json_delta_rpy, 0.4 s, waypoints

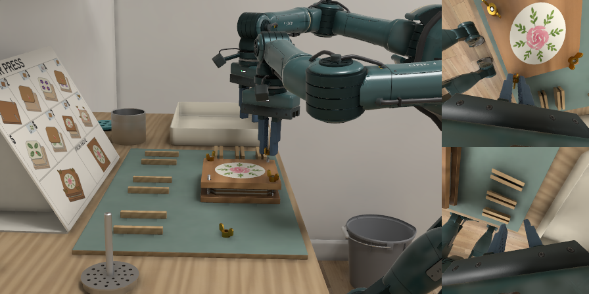R 457 -241 109, 0 0 -100, 58 -82 0, 36. L 426 -56 79, -1 -1 -100, 86 -51 0, 13. Base. Camera 530 1041 392, 0 -96 -27, -100 0 2

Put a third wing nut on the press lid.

{"right": {"rotation": {"roll": 0.0, "pitch": 0.0, "yaw": -0.1}}, "left": {"position": {"x": -0.1, "y": -0.2, "z": -6.3}, "rotation": {"roll": 0.0, "pitch": 0.0, "yaw": -11.4}, "grip": 0.00}, "base": {"forward": -0.1, "left": 0.0, "turn_left": 0.0}}
